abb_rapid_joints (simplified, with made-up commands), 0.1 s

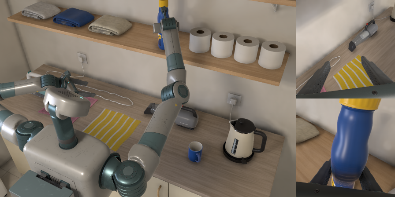R joints 97 0 -42 45 -127 67 4, 926 49 650, 73 47 -50, 54 -84 -1, 59. L joints 81 85 -76 136 -120 48 26, 576 345 382, 76 -31 -58, -50 -84 -21, 89. Torso joints 857. Camera -456 -631 1402, 68 39 -63, 47 -88 -4
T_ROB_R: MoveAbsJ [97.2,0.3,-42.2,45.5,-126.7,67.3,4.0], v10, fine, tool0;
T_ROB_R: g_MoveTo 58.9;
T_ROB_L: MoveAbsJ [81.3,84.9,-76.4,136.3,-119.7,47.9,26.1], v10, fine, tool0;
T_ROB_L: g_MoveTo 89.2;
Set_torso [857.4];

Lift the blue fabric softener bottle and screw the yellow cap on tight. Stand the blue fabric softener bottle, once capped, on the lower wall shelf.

T_ROB_R: MoveAbsJ [97.3,0.1,-42.2,44.8,-126.6,67.2,3.7], v30, fine, tool0;
T_ROB_R: g_MoveTo 98.9;
